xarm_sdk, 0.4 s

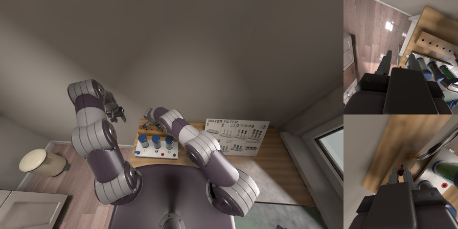R 494 120 127, 22 -22 -95, -75 -66 -2, 18. L 463 402 223, 0 0 -100, 16 -99 0, 48. Base. Camera 17 8 938, 59 4 -81, 7 -100 0
right.set_servo_cartesian([493.9, 120.1, 126.8, -178.9, -18.1, -48.8])
right.set_gripper_position(160)
left.set_servo_cartesian([463.4, 402.0, 223.2, -180.0, -0.1, 9.3])
left.set_gripper_position(436)
base.move(0.0, 0.0, 0.0)

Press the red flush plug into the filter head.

right.set_servo_cartesian([464.4, 119.7, 210.8, -179.8, -18.2, -43.7])
right.set_gripper_position(0)
left.set_servo_cartesian([463.2, 402.0, 223.3, -179.9, -0.1, 9.3])
base.move(0.2, 0.0, 0.0)
